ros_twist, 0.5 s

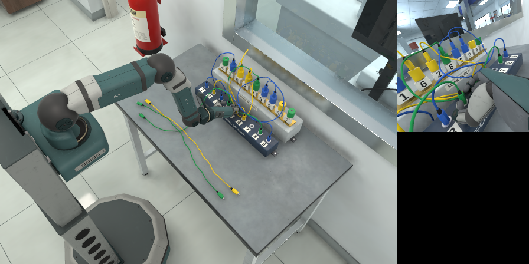R 717 -101 862, 78 43 -46, 47 -88 -3, 14, tips 17 27 106, 17 68 107, 7 44 74. Base. Camera -70 -766 2125, 38 42 -82, 73 -68 -1

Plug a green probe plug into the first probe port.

twist: {linear: {x: -0.109, y: -0.022, z: 0.132}, angular: {x: -0.12, y: 0.09, z: -0.02}}
gripper: {position: 0.013}
thumb: {thumb_x: 0.000, thumb_y: 0.000, thumb_z: 0.000}
index: {index_x: 0.001, index_y: -0.004, index_z: 0.000}
middle: {middle_x: 0.000, middle_y: 0.000, middle_z: 0.000}
cmd_vel: {linear: {x: 0.000, y: 0.000}, angular: {z: 0.000}}
